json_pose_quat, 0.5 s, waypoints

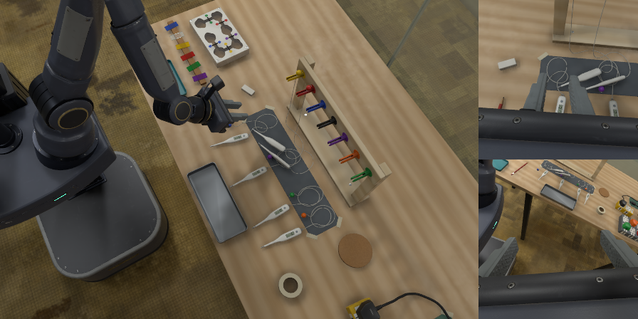R 383 -89 412, -4 82 -57, 87 31 38, 110. L 222 581 137, 5 75 -65, 100 -6 0, 28. Camera 658 333 1025, -33 19 -93, 50 87 0
{"right": {"position": [0.383, -0.089, 0.412], "rotation": [0.250, -0.441, -0.770, -0.388], "gripper": 0.110}, "left": {"position": [0.222, 0.581, 0.137], "rotation": [0.284, -0.662, -0.624, -0.303], "gripper": 0.028}}

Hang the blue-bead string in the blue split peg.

{"left": {"position": [0.184, 0.542, 0.041], "rotation": [0.262, -0.671, -0.636, -0.278]}}
